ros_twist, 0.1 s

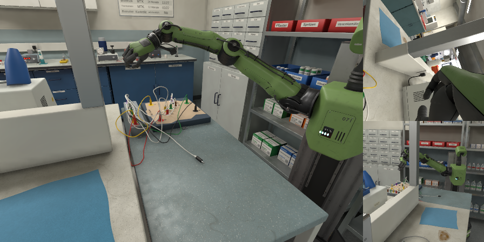R 590 -644 266, 45 -47 -76, 86 47 21, 6, tips 18 32 106, 18 62 108, 6 43 74, -10 40 66. Base. Camera 903 109 411, -55 -70 -45, -79 62 1

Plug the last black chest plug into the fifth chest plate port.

twist: {linear: {x: -0.020, y: 0.181, z: -0.025}, angular: {x: 0.65, y: 0.13, z: 0.19}}
gripper: {position: 0.006}
thumb: {thumb_x: 0.000, thumb_y: 0.000, thumb_z: 0.000}
index: {index_x: 0.000, index_y: 0.000, index_z: 0.000}
middle: {middle_x: 0.000, middle_y: 0.000, middle_z: 0.000}
ring: {ring_x: 0.000, ring_y: 0.000, ring_z: 0.000}
cmd_vel: {linear: {x: 0.000, y: 0.000}, angular: {z: 0.00}}
